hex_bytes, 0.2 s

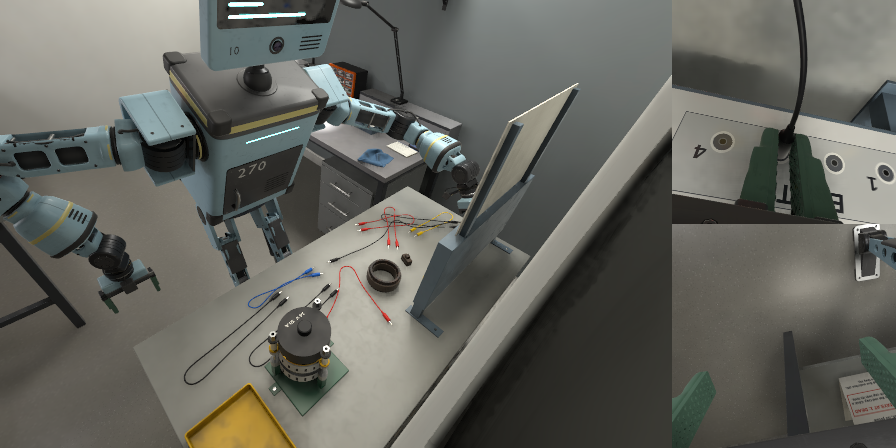R -542 847 561, 1 100 2, 72 -2 69, 110. L 576 699 833, 40 83 -39, 71 -1 70, 11. Base. Camera 1563, 6 66 75, 100 -9 0

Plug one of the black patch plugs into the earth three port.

8008008008008008000008008008007FE808801C42800800800
